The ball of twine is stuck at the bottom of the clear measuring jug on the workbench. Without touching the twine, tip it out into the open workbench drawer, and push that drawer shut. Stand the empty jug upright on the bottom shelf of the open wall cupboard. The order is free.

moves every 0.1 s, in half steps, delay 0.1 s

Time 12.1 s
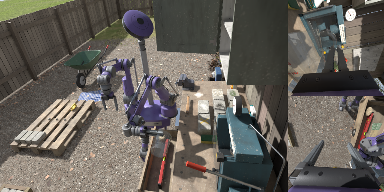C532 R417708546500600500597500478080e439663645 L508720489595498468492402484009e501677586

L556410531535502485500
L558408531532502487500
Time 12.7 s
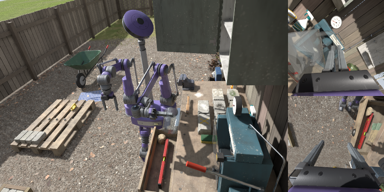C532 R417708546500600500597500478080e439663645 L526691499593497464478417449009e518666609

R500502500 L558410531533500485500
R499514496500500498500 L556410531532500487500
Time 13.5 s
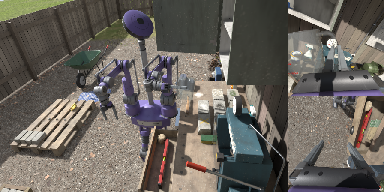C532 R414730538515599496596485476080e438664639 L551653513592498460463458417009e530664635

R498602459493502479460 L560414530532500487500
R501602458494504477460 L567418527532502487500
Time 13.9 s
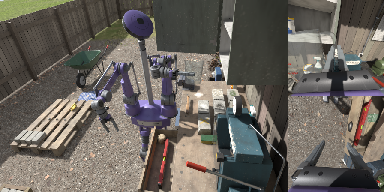C532 R414752529531595490591468475060e433666627 L565635518591499459459482410009e528664640

R515600458494502477460 L589440514524500490500
R519598456492504476460 L596450509522500491500
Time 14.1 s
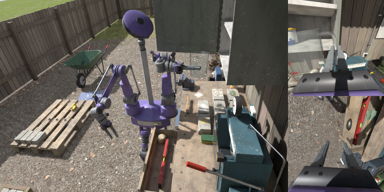C532 R416763524539591488588459476037e430668620 L575629520591500458458492409009e525664640

R523598455492504474462 L603458504517500493500
R531596454492502472500 L606470498513500494500
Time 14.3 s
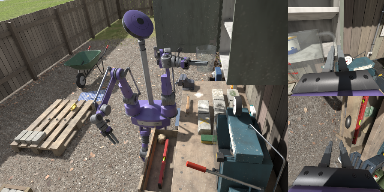C532 R419776518549585483582448476001e426672611 L589623521591500458458501409009e522664638

R537592455492502472500 L608482493509500495500
R545588456490504472500 L609492487507500497500
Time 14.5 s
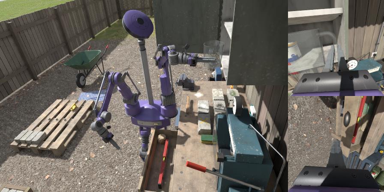C532 R422783515556581481578441477000e422677603 L597622520591500458458503409009e520664635

R552586455490504472500 L610500485
R559582457490504470500 L604504484
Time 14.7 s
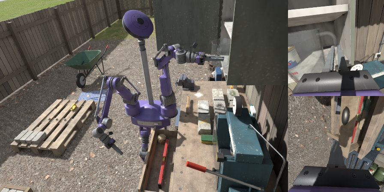C532 R428793510563574477571433478000e419684594 L609621519590500457457505410009e519664630

R565578458492504470500 L592506484
R573570459492502470500 L577508486
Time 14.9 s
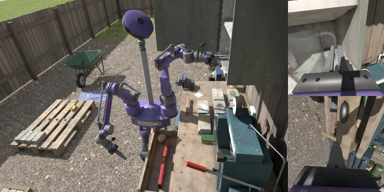C532 R437803504573564474560423480000e417692586 L620622517591500458458505410009e520663625

R579564460490502470500 L565510488
R581554462490504470500 L552514490
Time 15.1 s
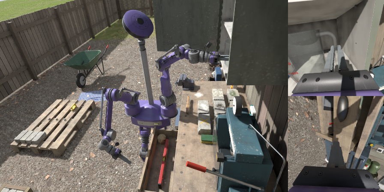C532 R443808501577557472554418482000e416701579 L625622516591500458458505410009e522664621

R578546468492504474500 L540516490
R562532477495502481500 L528516492
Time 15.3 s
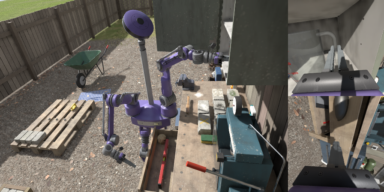C532 R453814497583546469543411484000e418710573 L631625515591500458458504410009e523664619

R541518486496502487500 L519516495
R519508493 L509510497
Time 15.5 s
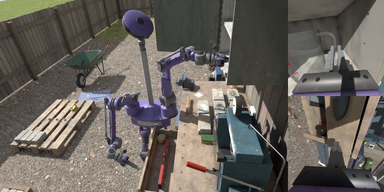C532 R457816495584542467540409485000e419714571 L633626514591500458458504409009e524664619

hold
L500498500502500498500
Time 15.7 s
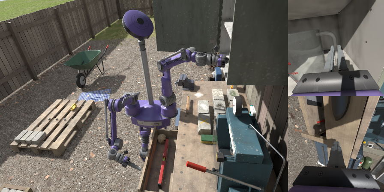C532 R457816495584542467540409485000e419715570 L633626514591500458458504409009e524664619

hold
L500500500
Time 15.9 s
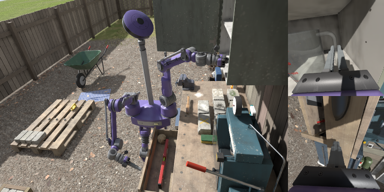C532 R457816495584542467540409485000e419714570 L633626514591500458458505409009e524664619

hold
L498504502
L498508502
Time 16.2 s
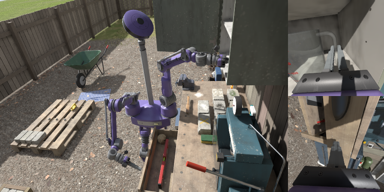C532 R457816495584543467540409485000e419714570 L633627514591500458458505409009e524664619

L500512500
L500512498
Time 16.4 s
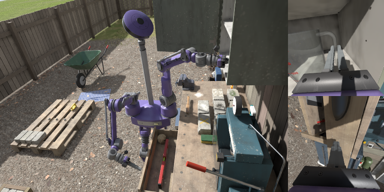C532 R457816495584543467540409485000e419714570 L632628514591500458458505409009e523664620

L500512500
L500510500502500500500
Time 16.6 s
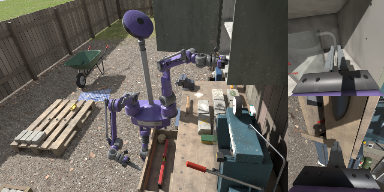C532 R457816495584543467540410485000e419714570 L632629514591500458458505409009e523664620

L500510500
L500498500
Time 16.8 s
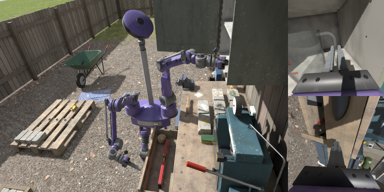C532 R457816495584542467540409485000e419714570 L632630514590499457458507410009e523664620

L502498502
hold
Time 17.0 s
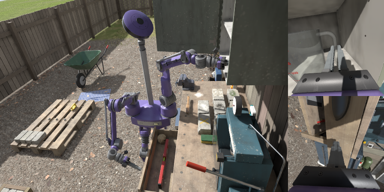C532 R457816495584543467540409485000e419714570 L632629514591500458458506410009e523664620

hold
hold
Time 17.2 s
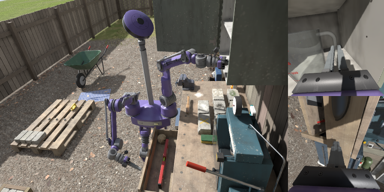C532 R457816495584543467540410485000e419714570 L633630514591500458458505410009e523664620

hold
L502500500500500500527
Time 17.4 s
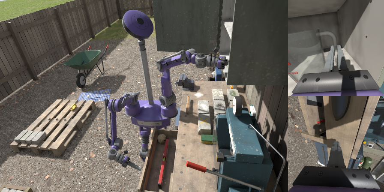C532 R457816495584543467540409485000e419714570 L632630514591500458458505410009e523664620

hold
hold
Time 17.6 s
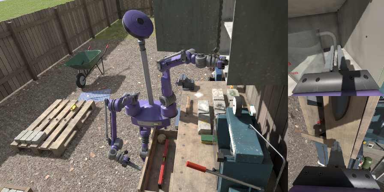C532 R457816495584543467540410485000e419714570 L633630514591500458458505409013e523664620

hold
hold
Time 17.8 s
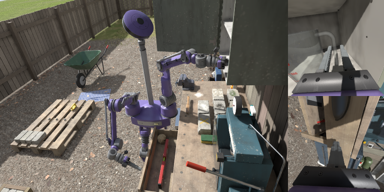C532 R457816495584543467540409485000e419714570 L632629514591500458458505410036e523664620

hold
L496500501
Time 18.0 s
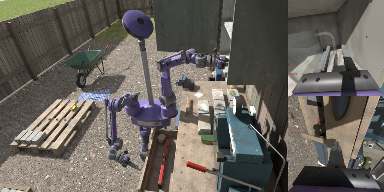C532 R457816495584543467540410485000e419714570 L633630514591500458458505410036e523664620

L483500507
L463500516
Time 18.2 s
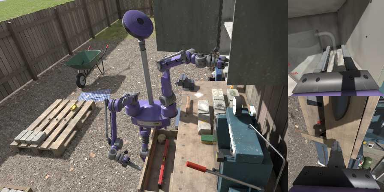C532 R457816495584543467540410485000e419714570 L631630515591500458458505410036e522664621

L437500531
L415498539
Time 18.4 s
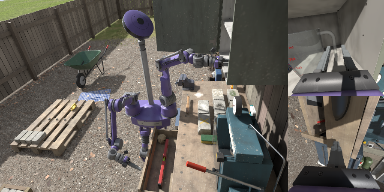C532 R457816495584543467540410485000e419714570 L625630517591500458458505410036e519664626

L404498544
L404500544
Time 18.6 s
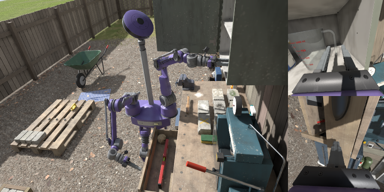C532 R457816495584543467540409485000e419714570 L612629523591500458458505410036e516664634

L408500542
L419500538500500500540
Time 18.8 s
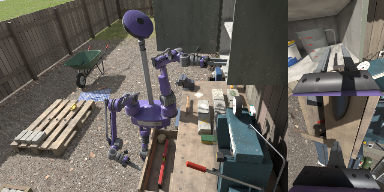C532 R457816495584543467540409485000e419714570 L603629528591500458458506410036e515665642

L443500528500500500540
L467500515500500500540
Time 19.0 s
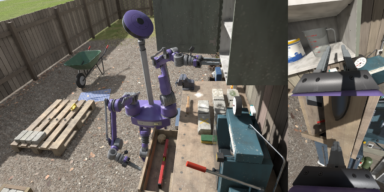C532 R457816496584542467540409485000e419714570 L597629531591500458458506410056e515666647

L487500504500500500531
hold
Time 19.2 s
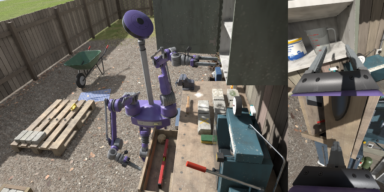C532 R457816495584543467540410485000e419714570 L596629531591500458458506410080e515667648

L500500500
hold
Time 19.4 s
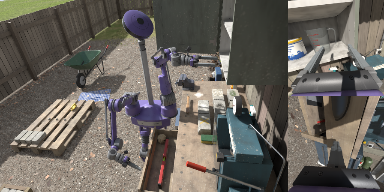C532 R457816495584543467540409485000e419714570 L596629531591500458458506410080e515667648

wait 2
R510500498
R523500494
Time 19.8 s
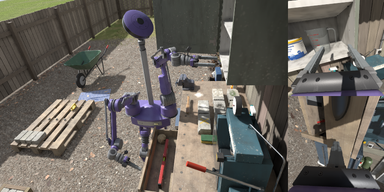C532 R457816495584543467540410485000e420714570 L596629531591500458458506410080e515667648

R538500492
R546500489
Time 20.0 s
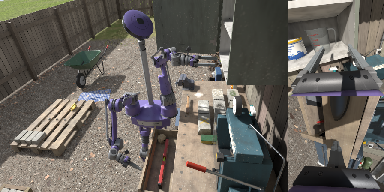C532 R462816494584543467540410485000e422714570 L596629531591500458458506410080e515667648

R554500488
R567500484
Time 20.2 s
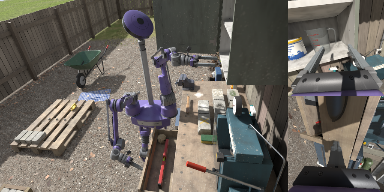C532 R466816493584543467540410485000e424714569 L596629531591500458458506410080e515667648

R588500479
R605500476
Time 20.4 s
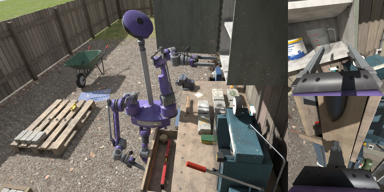C532 R474816492584543467540410485000e428714568 L596629531591500458458506410080e515667648

R611500475
R609500475
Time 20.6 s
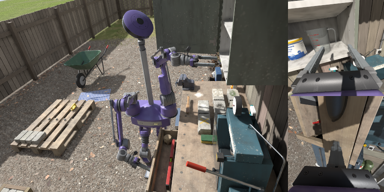C532 R482816490584543467540410485000e434715568 L596629531591500458458506410080e515667648

R607500474
R609502475
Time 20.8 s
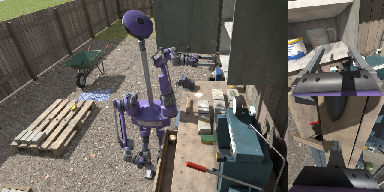C532 R495816487584543467540410485000e440716567 L596629531591500458458506410080e515667648

R609502475
R607502474
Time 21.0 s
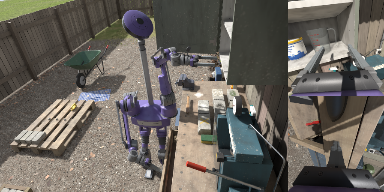C532 R503816485584543467540410485000e446717567 L596629531591500458458505410080e515667648

R599502475
R586502479
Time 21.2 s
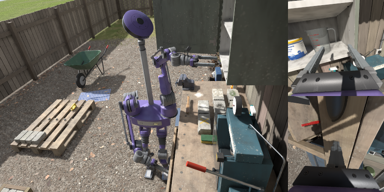C532 R513816483584543468540410485000e451719566 L596629531591500458458506410080e515667648

R572502483
R559502485
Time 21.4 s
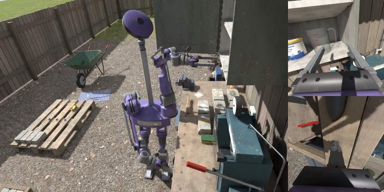C532 R521816481584543467540410485000e454721567 L596629531591500458458505410080e515667648

R549502487
R540502488
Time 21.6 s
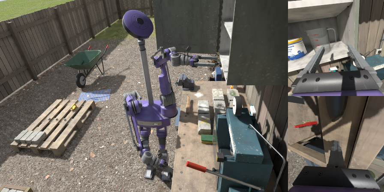C532 R526816480584543468540410485000e457722567 L596629531591500458458506410080e515667648

R532502491
R524502492
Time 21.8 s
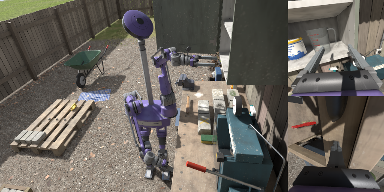C532 R531816478584543468540410485000e458723567 L596629531591500458458506410080e515667648

R513500496
R517500495
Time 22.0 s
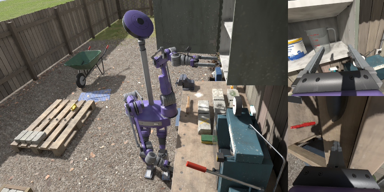C532 R531816478584543468540410485000e458723567 L596629531591500458458506410080e515667648

hold
hold
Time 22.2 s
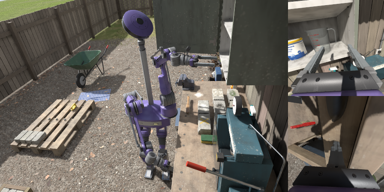C532 R531816478584543468540410485000e458723567 L596629531591500458458506410080e515667648

R507498497
R494492501
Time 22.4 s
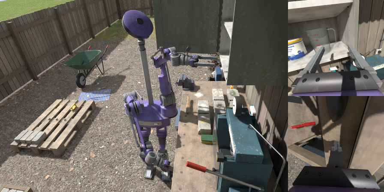C532 R531816478584543468540410485000e458723567 L596629531591500458458506410080e515667648

R466484509
R436478518500502500540
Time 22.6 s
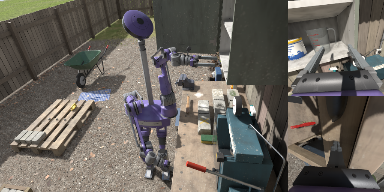C532 R529815479584543468540410485000e457721567 L597630531591500458458505410080e515667648

R419474524500500500540
R415472525500500500540
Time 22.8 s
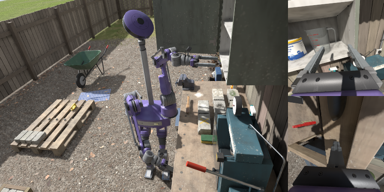C532 R522812481584543467540410484006e453716568 L596629531591500458458506410080e515667648

R417474524500500498540
R428476521500500498540
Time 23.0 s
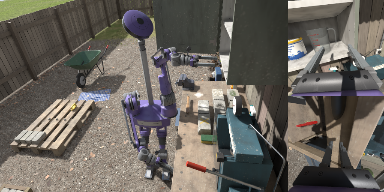C532 R511809484584543467540410485042e448712569 L596629531591500458458506410080e515667648

R447482516500500500538
R466488511
